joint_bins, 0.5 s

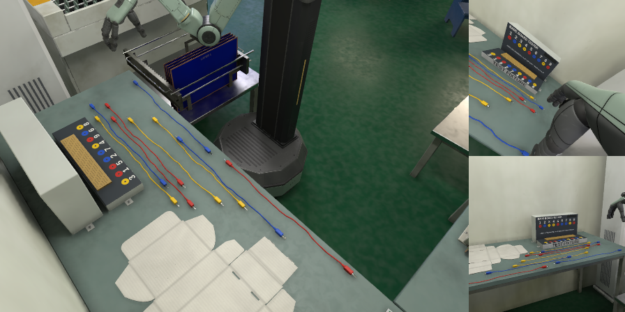R joints 40 24 119 24 -111 -24, 537 -259 1024, 0 0 -100, 100 0 0, 115, tips 19 -13 148, 27 125 149, 5 126 150, -16 126 145. Torso joints 645. Base. Camera 999 916 1761, -41 -48 -78, -76 66 0

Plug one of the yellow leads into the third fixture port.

128 128 128 128 129 128 255 128 128 128 128 128 128 128 128 128 128 128 128 93 128 128 128
